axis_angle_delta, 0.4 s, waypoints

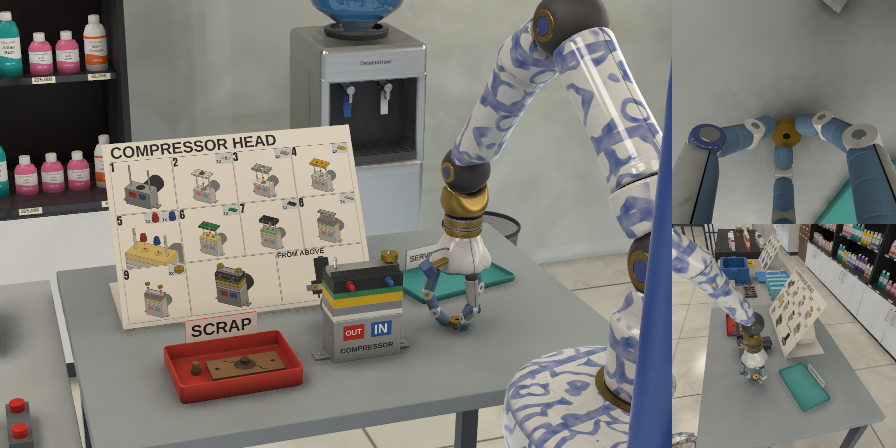R 499 -33 17, 0 0 -100, 97 -23 0, 20, tips 0 -17 146, 17 10 146, -16 9 146. Base. Camera -753 1001 797, 79 -50 -36, -54 -84 1

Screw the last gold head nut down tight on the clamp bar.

position: 0.1 0.9 8.7; rotation: -0.14 -0.06 0.99 1.7; gripper: 0.6; thumb: 0.0 0.9 -0.4; index: -1.2 -0.7 -0.6; middle: 1.3 -0.7 -0.7
base: 0.0 0.0 0.0
